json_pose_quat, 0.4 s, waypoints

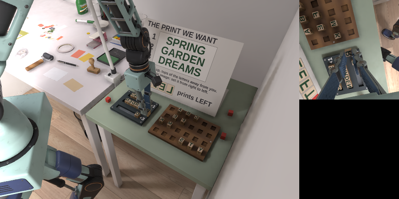R 410 170 81, 8 -8 -99, -71 -70 0, 17. Base. Camera 316 -364 673, 14 69 -71, 98 -21 -1
{"arm": {"position": [0.410, 0.170, 0.081], "rotation": [0.022, 0.921, -0.386, 0.053], "gripper": 0.017}, "base": [0.000, 0.000, 0.000]}

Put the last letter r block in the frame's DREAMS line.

{"arm": {"position": [0.363, 0.209, 0.074], "rotation": [0.024, 0.921, -0.386, 0.048], "gripper": 0.001}}
